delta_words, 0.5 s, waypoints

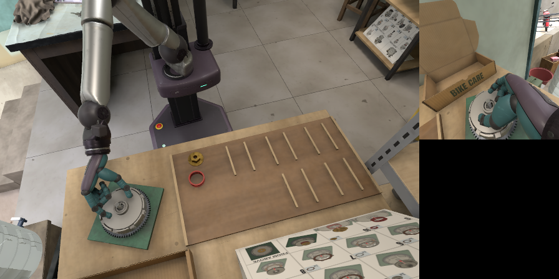R -276 603 196, 56 67 -48, -65 0 -76, 34, tips 15 13 124, 15 80 126, 6 43 74, -10 41 64, -22 40 58. Camera 689, -5 84 54, 100 6 0

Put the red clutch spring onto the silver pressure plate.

R right 83 up 19 away 49 ccw 5 open 6t500496500i500504500m500500500r500500501l500500501
